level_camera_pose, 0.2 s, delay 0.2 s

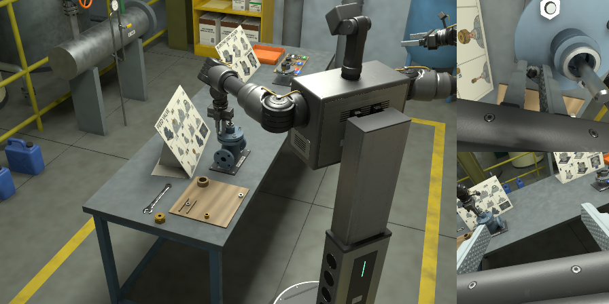R 749 724 1936, -79 29 54, 57 4 82, 110. L -40 1140 1900, 0 100 0, 93 0 -37, 16. Base. Camera 2118, 0 55 83, 100 0 0
R687681734421529554557504582110 L490785725500600500593500463016 B500500500

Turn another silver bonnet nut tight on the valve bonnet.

L490785725500600500526500404000
